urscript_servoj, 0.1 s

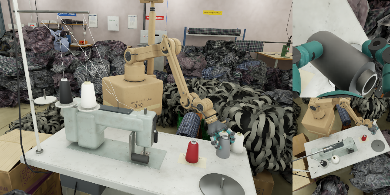R joints -3 75 148 3 50 37, 797 53 887, 64 8 -76, 65 -59 48, 62, tips 0 -39 119, 37 21 119, -36 21 120. Torso joints 248. Camera 1302 -861 1458, -75 58 -33, 60 80 3
servoj([-0.0553, 1.3052, 2.5868, 0.0606, 0.8722, 0.6391])
rq_move(136)
set_thumb([0.000, -0.039, 0.119])
set_index([0.037, 0.021, 0.119])
set_middle([-0.036, 0.021, 0.120])
set_torso([0.248])

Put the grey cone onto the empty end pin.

servoj([-0.0506, 1.2054, 2.5603, 0.0673, 0.8812, 0.6225])
rq_move(164)
set_thumb([0.000, -0.034, 0.118])
set_index([0.029, 0.017, 0.117])
set_middle([-0.028, 0.016, 0.117])
